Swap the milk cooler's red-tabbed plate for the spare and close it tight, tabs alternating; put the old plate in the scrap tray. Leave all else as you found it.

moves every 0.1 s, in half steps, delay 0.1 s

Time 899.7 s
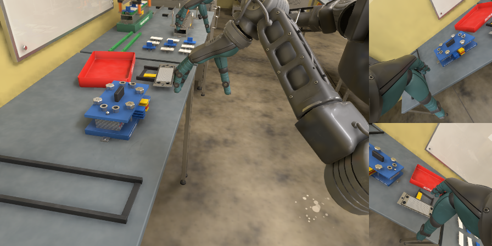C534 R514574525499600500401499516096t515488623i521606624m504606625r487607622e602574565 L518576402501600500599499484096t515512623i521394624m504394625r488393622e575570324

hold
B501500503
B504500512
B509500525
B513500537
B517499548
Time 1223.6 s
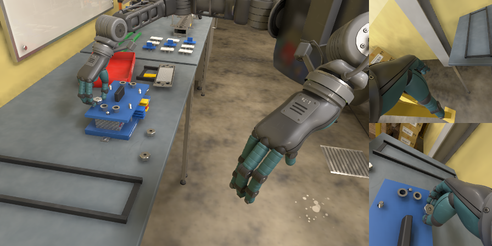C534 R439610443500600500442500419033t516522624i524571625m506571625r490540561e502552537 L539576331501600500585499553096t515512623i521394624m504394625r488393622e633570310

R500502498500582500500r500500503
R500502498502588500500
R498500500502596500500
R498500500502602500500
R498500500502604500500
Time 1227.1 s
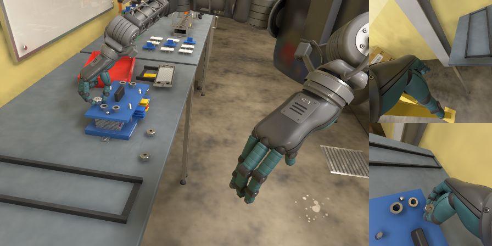C534 R439610443500600500417500445022t516529624i524565625m506566625r490543556e501548536 L539576331501600500585499552096t515512623i521394624m504394625r488393622e634569310

R496500500498426500500
R496500500498428500500
R496500500498428500500
R496498498498426500500
R496498498498418500500t498520494e479538458
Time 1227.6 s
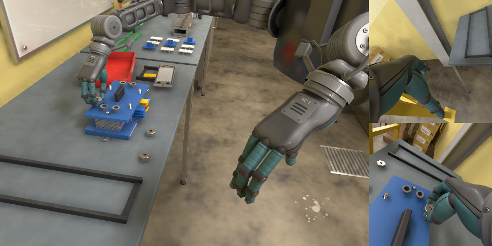C534 R439610443500600500470500405022t517529624i524565625m506566625r490543556e501550536 L539576331501600500585499553096t515512623i521394624m504394625r488393622e634569310

R496498498498408500500
R496500498498402500500
R496498497498402500500t498516495i499494498m500492497
R498498496498432500500t499506498i500497499m500497499
R498498496500476500500t500499500i500501500m500501500
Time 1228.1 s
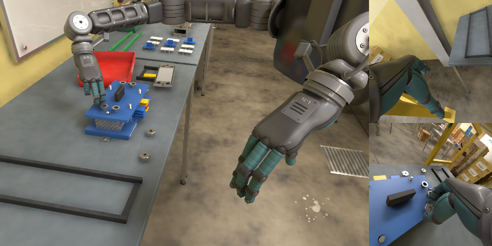C534 R439610443500600500549500413022t516528624i524565625m506566625r490543556e494557519 L539576331501600500585499553096t515512623i521394624m504394625r488393622e633569310

R498500496502532500500t500497500i500503500m500503500
R498500498502576500500t500496500i499505500m500505500
R502500502500594500500t499496500i499505500r500499504e533484587
R504500502498596500500t499497500i500503500r500498506
R502500498498590500500r500497507
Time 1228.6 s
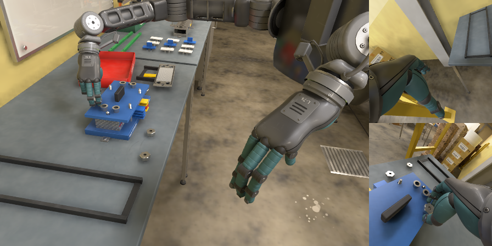C534 R439610443500600501503501400033t516523625i523571625m506571625r490542558e497556527 L539576331501600500585499553096t515512623i521394624m504394625r488393622e633569310

R502502498498580498500t499500500r500499505
R500500500500576498500r500500504
R500500500500574500500
R500500500500574500500
R502500500500576500500
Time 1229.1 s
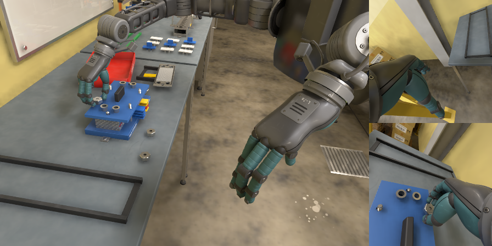C534 R439610443500600500436500423034t515522625i524571625m506571625r490541566e503553538 L539576331501600500585499553096t515512623i521394624m504394625r488393622e634569310

R500500500502582500500
R500500498502588500500
R498500498502596500500
R498500498502602500500e466498434
R498500500502604502500
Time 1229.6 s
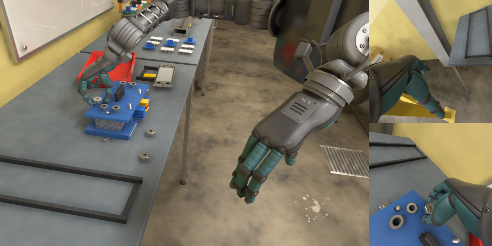C534 R439610443500600500400500492034t515522625i524571625m506571625r490541566e499553532 L539576331501600500585499553096t515512623i521394624m504394625r488393622e634569310

R496498500502604502500
R498500500502604500500
R500500500502606500500t500504500i500497500m500496500e476510404
R502500500502606500500t500506500i500495500m500495500e483502407
R500500500502602498500m500495500e487484409
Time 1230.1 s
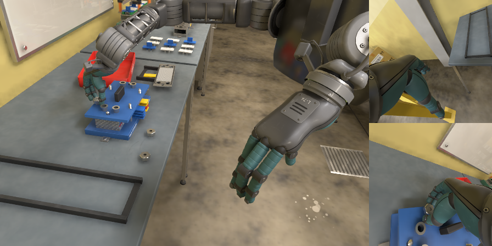C534 R439610443499600500436500577030t515524625i524570625m506569625r490541566e492555510 L539576331501600500585499553096t515512623i521394624m504394625r488393622e633569310

R500500500502570498500t500502500i500495500m500495500e492478434
R498498500502530500500t500499500i500495500m500497500
R500500502i500495500m500499499
Rt500502499i500499500m500498499
Rt501511498i499498499m500496498
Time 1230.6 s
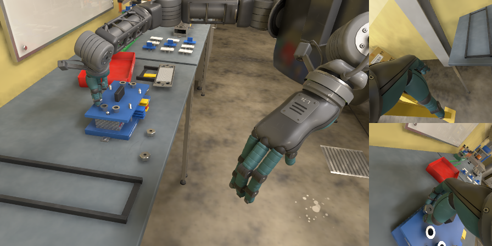C534 R439610443500600501472499596025t515524625i524564626m506566626r490541566e490552497 L539576331501600500585499552096t515512623i521394624m504394625r488393622e633569310

Rt501517496i499495498m500493498r500500497
Rt501516496i498493498m500492498
R502500498i499492498m500491497r500500497
Rt501515496r500500497
hold
Rt500516496r500500497
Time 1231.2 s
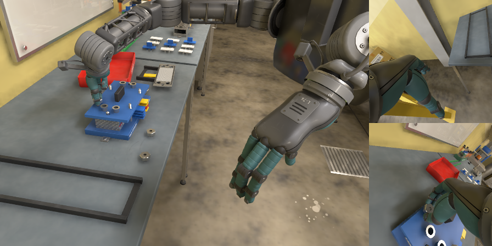C534 R439610443500600501472499596022t516528624i524564626m507565626r490541562e490552497 L539576331501600500585499552096t515512623i521394624m504394625r488393622e633569310

Ri498491497r500501497
R500500498500484500500t500517495e502486514
R500500500498446500500m499490496r500501497e501472544
R500500500498412500500t501518494i498490497
R502500500498398500500t502520494m499489496r500501498
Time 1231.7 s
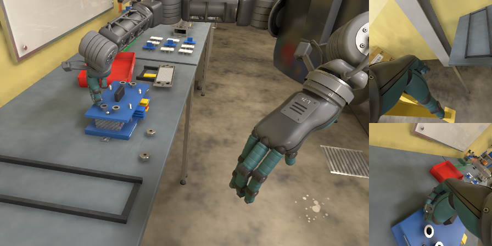C534 R439610443500600500456500590022t515528624i524564625m506566626r490542558e490549500 L539576331501600500585499552096t515512623i521394624m504394625r488393622e634569310

R502500500500396498500
R502500500500396498500r500501499
R502500500498396500500t501519494
R502502500496396500500e534498585 Le498500500
R502502500498400498500
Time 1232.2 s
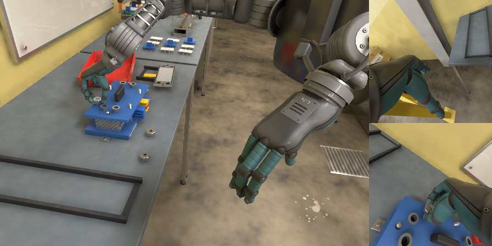C534 R439610443500600501401499517021t516528624i524564625m505565625r490543556e496548524 L539576331501600500585499552096t515512623i521394624m504394625r488393622e634569310

R502500500498404498500
R502500500498410498500
R500500500498418500500
R500500498498424500500
R500500498498428500500
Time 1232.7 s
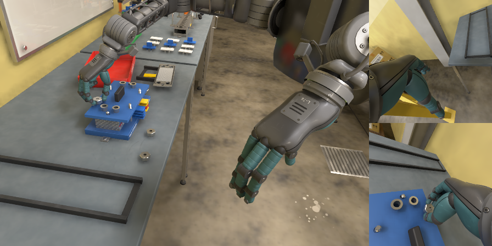C534 R439610443500600500423500437021t515528624i524564625m505565625r490543555e502549537 L539576331501600500585499553096t515512623i521394624m504394625r488393622e634569310

R498500498498430500500
R498498498498428500500t500520494
R498498498500424500500
R498498498500416500500e476538452
R498498498500408500500
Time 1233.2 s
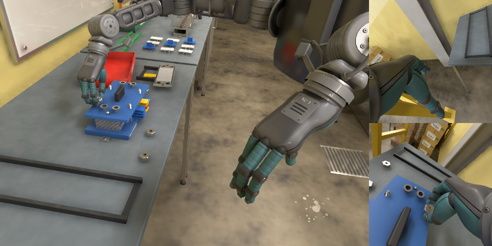C534 R439610443500600500478500402021t516527624i524563625m505564625r490543555e500552534 L539576331501600500585499553096t515512623i521394624m504394625r488393622e634569310

R498498498498402500500t499521494m501492497
R498498498500404500500t499516496i499493498m501494498
R498498496500436500500t500505499i500497499m500498499
R498498496500480500500t500499500i500501500m499501500
R500498498502536500500t499497500i500503500m499503500
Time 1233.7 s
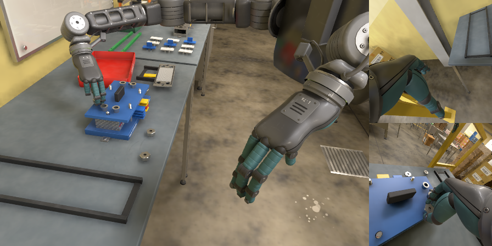C534 R439610443501600499552499415022t516526625i524564625m506564625r490543555e493558516 L539576331501600500585499552096t515512623i521394624m504394625r488393622e634569310

R500500500504578500500t498496500i499505500m499506500e525486578
R502500502502596500500t498496499i499507500m500506500r500498504
R502500502500596500500t499498499i500505500m501504500r500499505
R502502502500588500500t500500499m501502500r500500507
R502500500500580500500t500501500r500499506
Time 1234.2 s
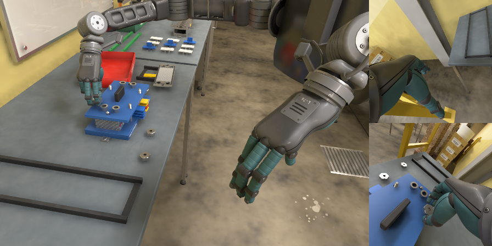C534 R439610443500600500493500400035t515521624i523571625m505571625r490541559e499555531 L539576331501600500585499553096t515512623i521394624m504394625r488393622e634569310

R502500498500578500500r500499505
R500500500500576500500
R500500500500574500500r500499502
R500502500500576500500
R500502498500582500500
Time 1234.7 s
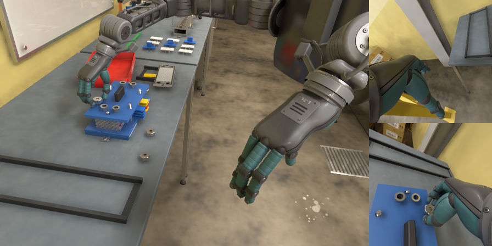C534 R439610443500600500430500429034t515522624i524572625m506571625r490541565e503553538 L539576331501600500585499553096t515512623i521394624m504394625r488393622e634569310

R500502498500590500500
R498500500502596500500e472502449
R498498500502602500500
R498498500502604500500
R498500500502604500500e467506411
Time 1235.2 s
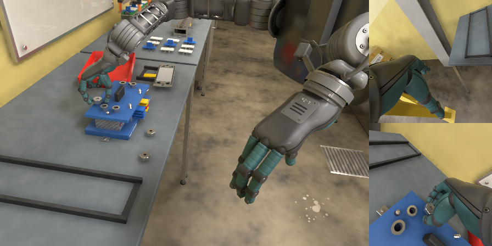C534 R439610443500600500400500504034t515522624i524572625m506571625r490540566e497554528 L539576331501600500585499553096t515512623i521394624m504394625r488393622e633569310

R498500500502604500500
R500498498502604500500t500504500i500495500m500495500
R502500498502604500500e483502405
R502502500504598498500t500504500i500495500m500495500e487476411
R500498500502562500500t500504500i500495500m501500500
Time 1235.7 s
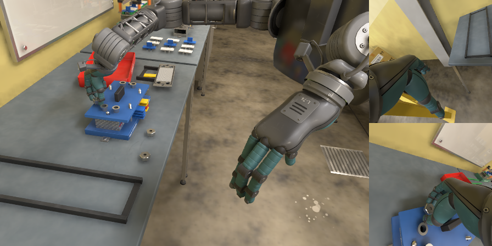C534 R439610443499600499445500584028t515525624i524568625m506568626r490540566e491556505 L539576331501600500585499553096t515512623i521394624m504394625r488393622e633569310

Ri500499500
Rt500504500
Rt500504499i499497499m500496499
R500500500500494500500t501511497i499492498m499492498r500500498e498490500
R498500502500458500500t501517495i498488497m499489496r500500497e500470530
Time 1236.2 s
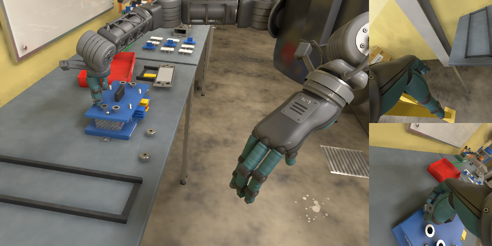C534 R439610443499600500470500595025t515528624i524567626m507568626r490540566e490554498 L539576331501600500585499553096t515512623i521394624m504394625r488393622e633569310

R500500502500420498500t501515496i498490497m499491497
R500500502500402498500t501512497i499493498m500494498r500500497
R502500500498398498500t500513496i499493498r500500497
R502500500498396500500t500516496i499492498m500494498
R502500500498396500500t500513496i499493498m500494498r500500497
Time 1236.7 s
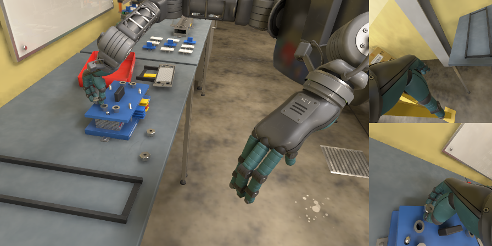C534 R439610443500600500417500556022t516528624i524565625m506566625r490540562e492549513 L539576331501600500585499552096t515512623i521394624m504394625r488393622e633569310

R500500500498396500500t500515495i499492497m500493497e534500585
R500500500498398500500t500517495i498490497m500492497r500501497
R502500500498404500500t500518494
R500500500496408498500r500501498
R500500498496414498500r500501498e515498528
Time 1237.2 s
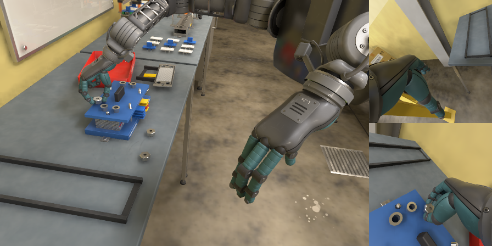C534 R439610443499600501406500467021t515529624i524565625m506566625r490541558e500549534 L539576331501600500585499552096t515512623i521394624m504394625r488393622e634569310

R500498498498422500500t500515496i499491498
R498498498498426502500t501518495r500501499
R498498498498426500500t501515496i499492498m500493498r500502499
R498498498498426500500t501514496i499494498m501495498
R498498498500424500500t501516496i499493498m500494498
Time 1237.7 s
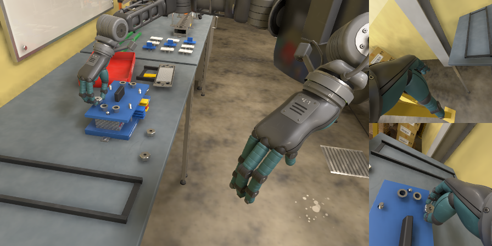C534 R439610443500600500451500413022t515528624i524564625m506565625r490542556e502550537 L539576331501600500585499552096t515512623i521394624m504394625r488393622e634569310

R498498498500414502500t500518494i499492497m500493497e476530454
R498498496500406500500t500519494i498491497
R498498496500400500500
R500496496498402500500t499514496i499493498m500495498
R500496496498436500500t499505499i500498500m500498500
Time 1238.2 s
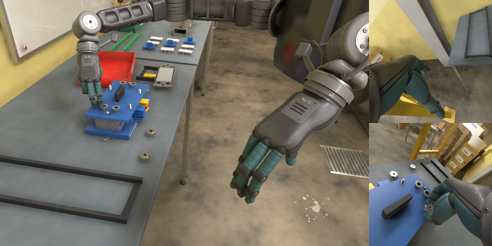C534 R439610443500600500528500404021t516528624i524564625m506565625r490544555e496556523 L539576332501600500585499553096t515512623i521394624m504394625r488393622e634569310

R500498496500482500500t500499500i501501500m500501500
R500498498502540500500t499497500i500503500m500504500e511492539
R500500498504584500500t499496500i500505500m500506500
R502500502502598498500
R504502502500594498500e533482573
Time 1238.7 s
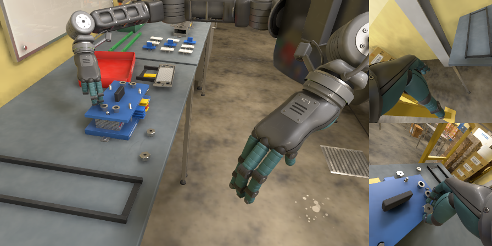C534 R438610443500600500525500403029t516524624i524567625m506568625r490544555e496556524 L539576331501600500585499553096t515512623i521394624m504394625r488393622e634569310

R504502500500588500500r500499502
R502500498500580500500i500501500r500499505
R500500500500576500500i499501500r500499505
R500500500500574500500r500499505
R502500500500574500500t499500500r500499505
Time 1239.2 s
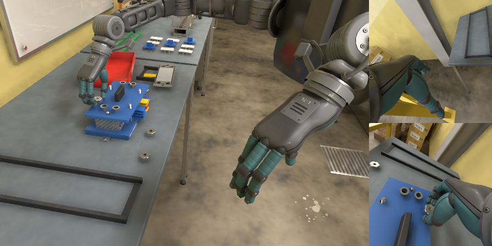C534 R439610443500600500449500414033t516522624i524571626m506571625r490542559e502552537 L539576331501600500585499553096t515512623i521394624m504394625r488393622e634569310

R500500498500576500500r500499505
R500502498502582500500r500499504
R500502500502592500500r500499502
R498500500500602500500
R498498500502608500500e465502428
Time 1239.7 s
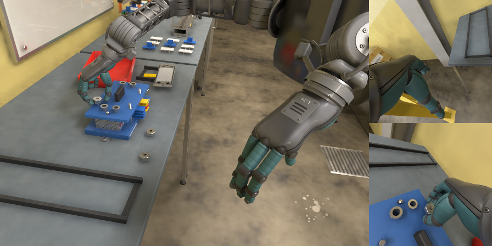C534 R439610443500600500405500470034t515522624i524571626m506571625r490541566e500552534 L539576331501600500585499553096t515512623i521394624m504394625r488393622e634569310

R498498498502612500500
R498500498502614502500e466506403
R500502500504614500500t500505500i500494500m500495500
R500498500504614500500e480512398
R500498500502596500500t500505500i500494500m500495500e485502411
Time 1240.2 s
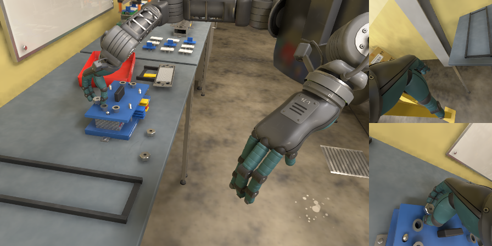C534 R439610443499600499424500565032t515523624i524570626m506570625r490540566e492554512 L539576331501600500585499553096t515512623i521394624m504394625r488393622e634569310

R502500500502554500500t500504500i500494500m501500500
Rt501500500i500499500m500499500
Rt501506498i499496498m500496498
Rt502514496i499493497m500493497r500500497
R500502500500482498500m500494498
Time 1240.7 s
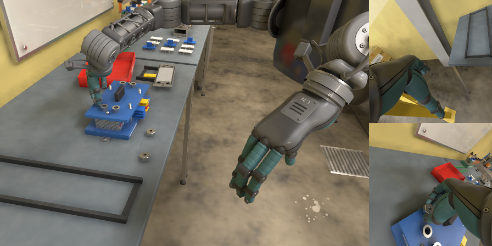C534 R439610443499600500460499591025t515526624i524565626m506567625r490540566e490555500 L539576331501600500585499553096t515512623i521394624m504394625r488393622e633569310

R500500500500440498500t501513497i499492498m500494498r500500497
R500500502498406500500r500500497e512484581
R500500502498390500500
R500500500498388498500t501515496i498492498m500493498r500500497
R502502500498388498500t500518495i498491498r500500497e531490593
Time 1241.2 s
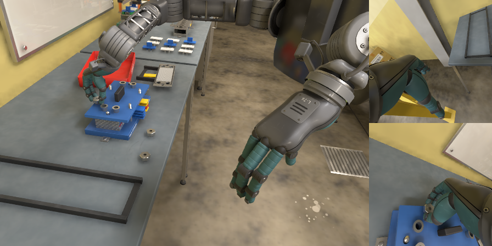C534 R439610443500600500416500554022t516528624i524565625m506566625r490540561e493552515 L539576331501600500585499552096t515512623i521394624m504394625r488393622e634569310

R502502500498388500500t501519494i498490497m500492497
R502500500498390500500r500501497
R502500500498396500500e529494555
R500500498496408498500
R500500498496418498500t500518495r500501499
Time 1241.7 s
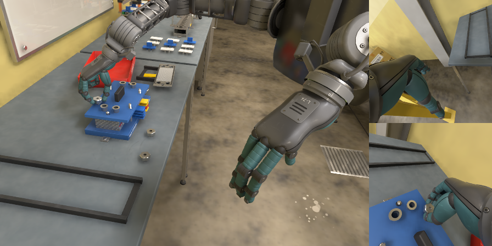C534 R439610443500600501410500457021t516529624i524565625m506566625r490541557e501551535 L539576331500600500585499552096t515512623i521394624m504394625r488393622e633569310

R500500498498424500500
R500498498498426502500
R500498498498428500500
R498498498500426500500
R498498496500418500500e481526462
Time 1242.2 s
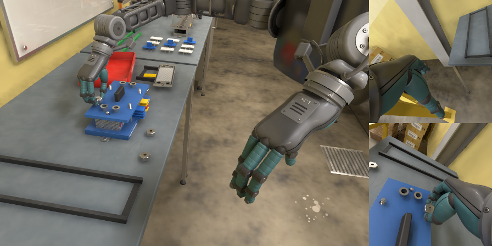C534 R439610443500600500459500409022t515528624i524564625m506565625r490542556e502552537 L539576331501600500585499553096t515512623i521394624m504394625r488393622e634569310

R498498496498412500500e473540443
R498498496498402500500
R498498496498394502500t501518494i499492497m500494498r500501500
R500498496498420502500t500508498i499496499m500497499
R500498496500464500500t499499500i500501500m500501500r500499500
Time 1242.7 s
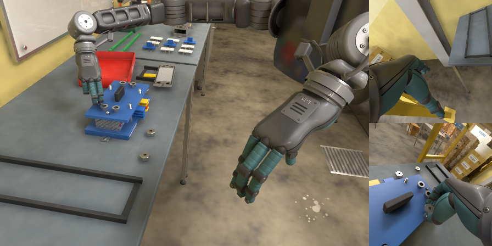C534 R439610443500600499540500408022t516528624i524564625m506565625r490542556e495559520 L539576332501600500585499553096t515512623i521394624m504394625r488393622e634569310

R500498498502520500500t498498500i500503500m500503500r500499500
R500500498502568500500t498496500i500504500m500505500
R502500502502594500500t499497499i500506500m500505500r500499503e531484589
R502500502502598498500i500504500r500499505
R502500502500592500500t500499500m500502501r500499505
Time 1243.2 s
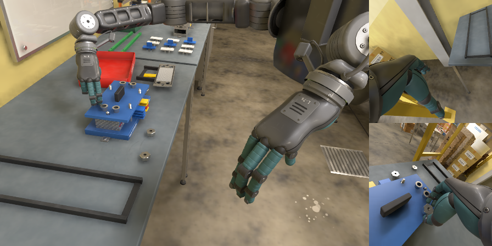C534 R439610443500600500515500401031t515523624i524569625m507569625r490542557e497558526 L539576331501600500585499552096t515512623i521394624m504394625r488393622e634569310

R502502500500584500500r500499506
R502502500500578500500r500499505
R500500500500576500500t500501500
R502500500500576500500r500500502
R502500500500578500500
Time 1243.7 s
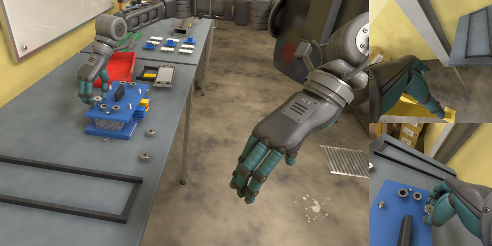C534 R439610443500600500442500418034t515522624i524571625m507571626r490540565e503555538 L539576331501600500585499553096t515512623i521394624m504394625r488393622e634569310

R500500498500582500500
R498500498500586500500
R498500500502594500500
R498500500502600500500
R498500498502602500500e467506425
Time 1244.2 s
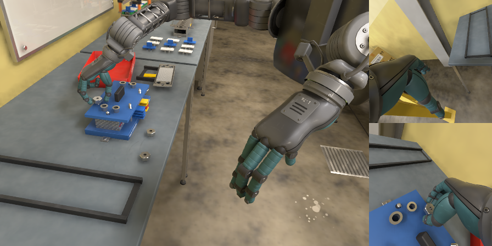C534 R439610443500600500402500482034t515522624i524571625m507571626r490540566e500556532 L539576331501600500585499553096t515512623i521394624m504394625r488393622e633569310

R498502500502604500500
R500500500502604502500
R500502500502604500500t500504500i500496500m500495500e477512408
R500502500502604498500t500505500m500494500e481500406
R500500500504598498500i500496500m500494500e485484409
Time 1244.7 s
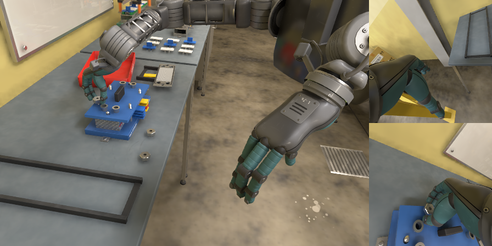C534 R439610443499600499427500569032t515523624i524570625m507570626r490540566e492559511 L539576331501600500585499553096t515512623i521394624m504394625r488393622e634569310

R500498498502564500500t500504500i500495500e491478439
R500498500502526502500t500499500m500500499
Rt500503499i499499499m500496498
Rt501511497i499497499m499492497r500500498
R500500498500494498500t501516496i499496498m499492497r500500497
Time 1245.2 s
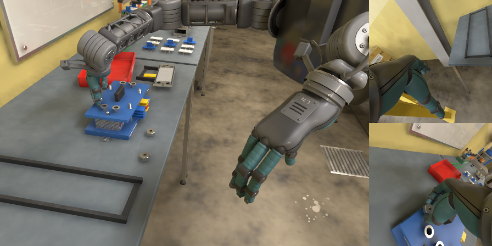C534 R439610443499600501468499595025t515525624i524566625m507566625r490540566e490556498 L539576331501600500585499552096t515512623i521394624m504394625r488393622e633569310

R500500500498462498500t501514497i499494499e499476528
R500500500498424500500r500500497
R502500502498402500500m500492498r500500497e512478585
R502500502500398498500 Le502498500
R502500500498398498500t499515496i499493498m501492498r500500497
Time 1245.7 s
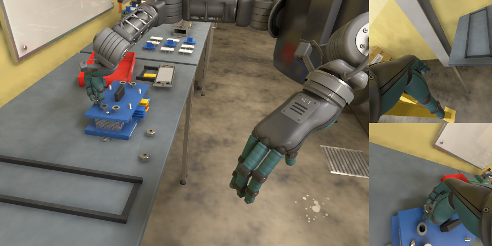C534 R439609443500600500428500570022t516528624i524566625m505565625r490540561e491552509 L539576331501600500585499552096t515512623i521394624m504394625r488393622e634569310

R502502500498398500500t499517495i499492498m500491497
R502500500498398500500t499518494i499491497m500490496r500501497
R502500498498398500500
R500500498498404498500
R500500498498408498500r500501499e523494544
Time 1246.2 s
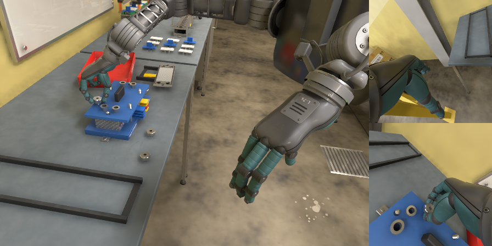C534 R439609443499600501401500484021t516529624i524565625m505565625r490541557e499551531 L539576331500600500585499552096t515512623i521394624m504394625r488393622e634569310

R500500498496414500500
R500498498496422500500
R500498498498426500500t500518494i498493498r499501499
R500498498500426500500
R500496498498426500500
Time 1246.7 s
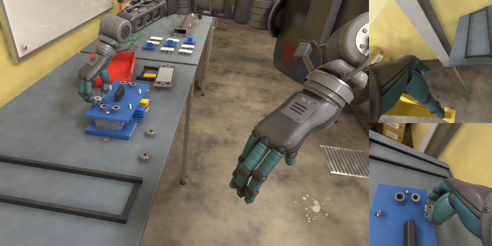C534 R439610443500600500440500420021t515528624i524565625m505565625r490542556e503551538 L539576331501600500585499553096t515512623i521394624m504394625r488393622e634569310

R498496498498422500500
R498494498500414500500
R498494496500406502500
R498492496498400500500
R500490496498404500500t498518494m501492497
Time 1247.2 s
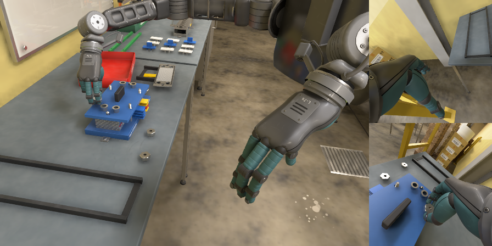C534 R439610443500600500510500401022t516528624i523565625m505564625r489543556e498555528 L539576331501600500585499553096t515512623i521394624m504394625r488393622e633569310

R500492496498438500500e478496436
R500492496500476500500e488492469
hold
hold
R500492496500498502500t499514496i499495498m500494497
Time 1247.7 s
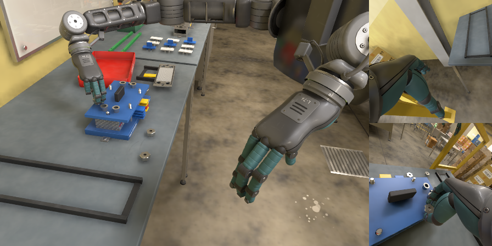C534 R439609443501600499553499416022t514528624i523565625m506564625r489543556e493556515 L539576332501600500585499552096t515512623i521394624m504394625r488393622e633569310

R500494496t500505499i500498499m500498499
R500498496t500499500i500501500m500501500
R500502496502506500500t500499500i500501500m500501500
R500504498502544500500t500498499i500503500m500503500
R500504502502584500500t500498499i500504500m500505500
